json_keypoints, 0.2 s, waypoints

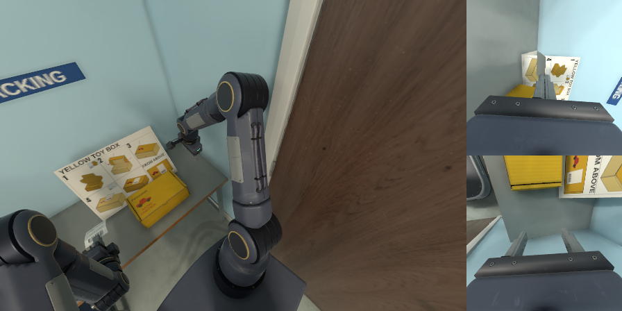R 517 -355 223, 26 -2 -97, 96 -8 26, 72. L 520 115 157, 96 -8 -27, 27 -3 96, 0. Base. Camera 22 -62 827, 41 -51 -75, -78 -62 0
{"right": {"points": [485.5, -351.7, 339.0, 472.7, -350.8, 211.2, 560.8, -358.4, 235.2]}, "left": {"points": [404.5, 125.6, 189.3, 522.2, 115.2, 166.1, 516.8, 115.7, 146.9]}, "base": [0.0, 0.0, 0.000]}

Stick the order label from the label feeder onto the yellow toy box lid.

{"right": {"points": [485.6, -351.7, 338.9, 472.8, -350.8, 211.1, 560.9, -358.5, 235.1]}, "left": {"points": [405.8, 70.0, 195.0, 523.4, 59.5, 171.5, 517.9, 60.1, 152.3]}, "base": [-0.1, -0.1, 0.000]}
